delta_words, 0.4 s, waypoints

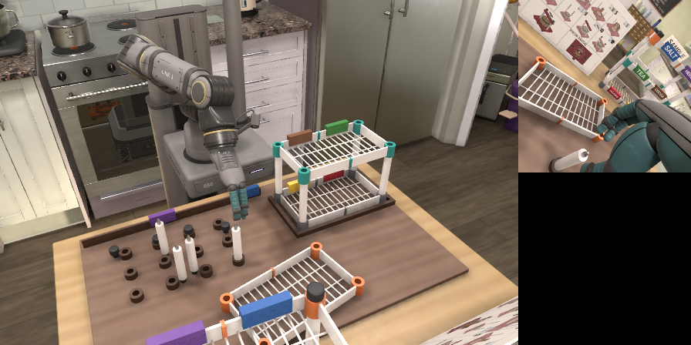R -58 509 617, 0 100 1, 23 1 -97, 38, tips 13 14 104, 20 65 106, 6 65 105. Base. Camera 663, -2 57 82, 100 3 0

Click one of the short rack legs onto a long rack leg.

R left 6 down 19 near 10 tipnear 1 ccw 1 open 1t500499500i500500500m500501500 B500500500
